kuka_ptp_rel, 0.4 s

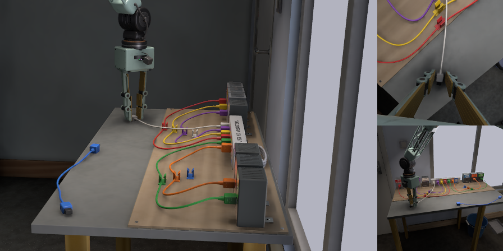R joints -57 63 79 0 39 -74, 537 773 830, 0 0 -100, -76 -65 0, 36. Torso joints 222. Base. Camera 820 -1160 1330, -4 96 -27, 100 5 3

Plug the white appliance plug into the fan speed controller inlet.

PTP_REL {A1 0.00, A2 0.05, A3 -0.22, A4 0.01, A5 0.38, A6 -0.01}
GRIP(0.0)
